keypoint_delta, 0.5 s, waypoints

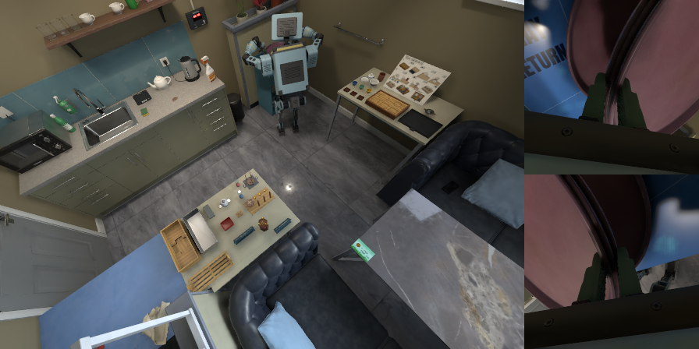R 249 1363 2692, -50 86 -10, 84 51 17, 15. L -89 1370 2624, 55 83 9, 82 -55 15, 15. Base. Camera 2222, -9 86 50, 99 10 0

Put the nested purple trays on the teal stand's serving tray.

R492588509504500500477486495 L493576510491505501516489505
